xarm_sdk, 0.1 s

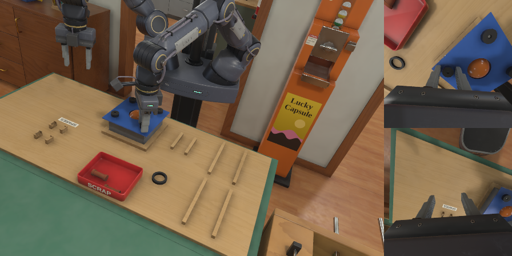R 447 -341 164, 0 0 -100, -22 98 0, 59. L 584 -62 91, 0 0 -100, -88 -47 0, 33. Base. Camera 1283 116 634, -81 -3 -59, -17 97 18
right.set_servo_cartesian([446.7, -340.6, 164.2, 179.9, 0.0, -167.6])
right.set_gripper_position(453)
left.set_servo_cartesian([583.6, -62.0, 91.1, 179.8, 0.1, -61.9])
left.set_gripper_position(255)
base.move(0.0, 0.0, 0.0)

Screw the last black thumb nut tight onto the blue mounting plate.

right.set_servo_cartesian([446.7, -340.5, 164.2, 179.9, 0.0, -167.6])
left.set_servo_cartesian([583.2, -62.3, 91.1, 180.2, 0.0, -40.0])
left.set_gripper_position(0)
